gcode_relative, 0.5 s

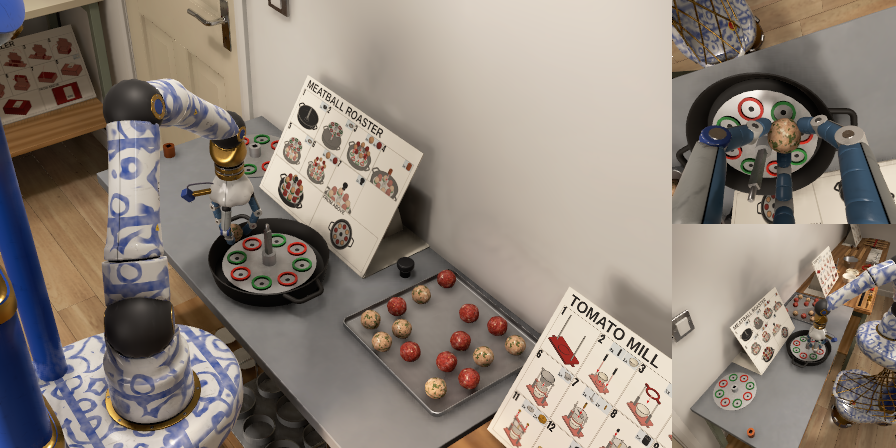R 403 320 98, -1 1 -100, 71 70 -1, 33, tips 0 -25 146, 22 12 146, -20 12 146. Base. Camera -266 -990 1235, 46 65 -61, 81 -58 0

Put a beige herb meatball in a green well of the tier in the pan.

G91 G1 X-0.6 Y-0.2 Z-2.7 A0.0 B0.0 C0.0 S18.0
